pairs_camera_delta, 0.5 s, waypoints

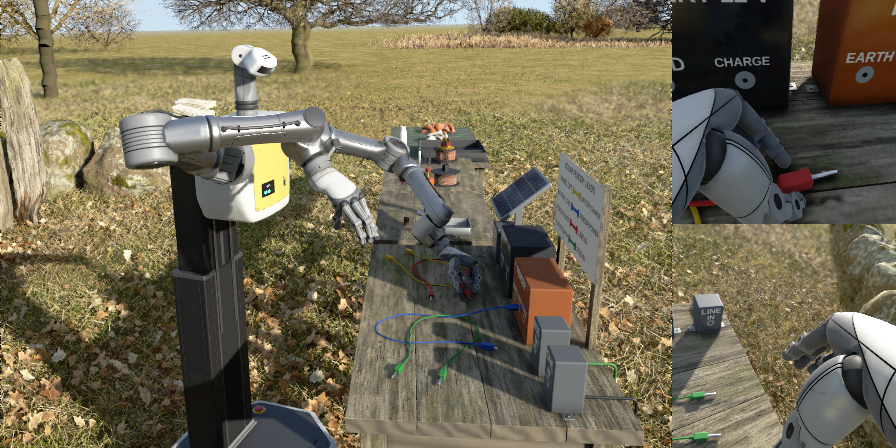R 42 12 1444, 22 88 42, 58 23 -78, 104, tips 9 -10 133, 25 112 135, 7 113 135, -11 113 131. L 406 204 2010, 5 95 -31, -100 4 -4, 15, tips 15 -29 134, 17 -73 135, 7 -47 80, -11 -43 72. Base. Camera 812, -2 -96 -29

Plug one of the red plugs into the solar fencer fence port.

R: position x=+0 y=+0 z=+0 | L: position x=+0 y=+0 z=+0 grip=-10 thumb thumb_x=+0 thumb_y=-6 thumb_z=+0 index index_x=+0 index_y=+10 index_z=+0 middle middle_x=+0 middle_y=+0 middle_z=+0 ring ring_x=+0 ring_y=+0 ring_z=+0 | base forward=+0 left=+0 turn_left=+0.0
